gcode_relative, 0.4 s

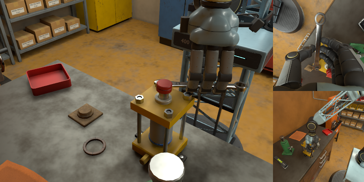R 526 168 1072, 6 4 -100, 83 55 7, 11, tips 0 -21 176, 30 15 177, 0 14 178, -30 13 178. Base. Camera 1010 342 1398, -65 -49 -58, -61 79 0

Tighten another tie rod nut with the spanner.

G91 G1 X-19.0 Y15.0 Z3.4 A-0.1 B0.0 C2.5 S0.2
